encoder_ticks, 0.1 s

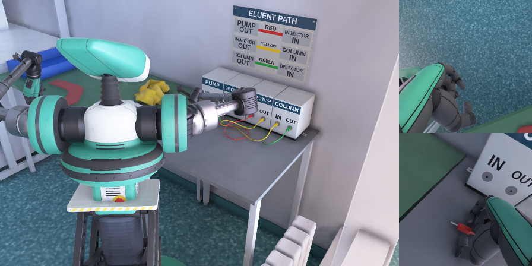R joints 105 62 -110 100 -132 54 -82, 620 -302 796, 15 21 -97, 81 -58 0, 14, tips 17 26 106, 17 68 108, 7 44 74, -10 40 66, -21 39 60. L joints 91 65 -64 84 73 -104 165, 583 436 937, 58 -18 -80, 65 -49 58, 14, tips 17 -27 107, 17 -68 108, 7 -44 74, -10 -41 66, -21 -39 60. Torso joints 175. Base. Camera -955 -222 1677, 85 -5 -52, -5 -100 2
3241,2748,794,3184,549,2666,1112,14,17,26,106,17,68,108,7,44,74,-10,40,66,-21,39,60,3084,2783,1319,3002,2884,869,3921,14,17,-27,107,17,-68,108,7,-44,74,-10,-41,66,-21,-39,60,175,0,0,2048

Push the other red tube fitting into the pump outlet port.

3240,2747,793,3183,547,2666,1113,13,17,29,106,18,65,108,7,44,74,-10,41,66,-21,40,59,3084,2782,1319,3001,2884,868,3921,14,17,-27,107,17,-68,108,7,-44,74,-10,-41,66,-22,-39,59,174,0,0,2048
